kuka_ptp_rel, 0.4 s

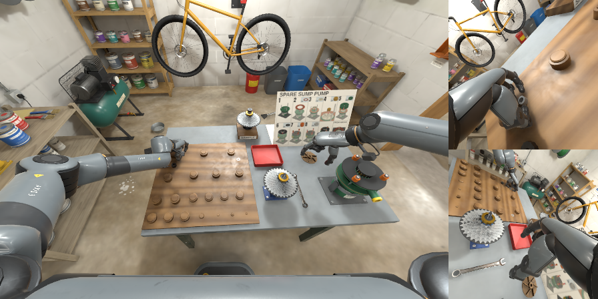R joints 59 100 -78 112 123 -36 -46, 503 -357 208, 0 -1 -100, 61 80 -1, 50, tips 16 1 124, 28 91 125, 6 44 75, -13 40 66. L joints 55 48 -94 70 33 -21 68, 668 230 9, 1 1 -100, -98 20 0, 17, tips 17 -23 108, 26 -70 109, 6 -44 75, -13 -40 66. Torso joints 797. Base. Head 0 50. Camera 126 0 707, 64 0 -77, 0 -100 0

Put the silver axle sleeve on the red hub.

R: PTP_REL {A1 -0.01, A2 0.06, A3 0.00, A4 0.06, A5 0.01, A6 0.02, A7 -0.01}
R: GRIP(49.7)
L: PTP_REL {A1 -0.03, A2 0.06, A3 0.04, A4 0.09, A5 -0.08, A6 -0.03, A7 0.05}
L: GRIP(8.2)
L: SET_thumb({thumb_x 0.0, thumb_y -4.1, thumb_z -0.6})
L: SET_index({index_x -0.3, index_y 8.1, index_z -1.4})
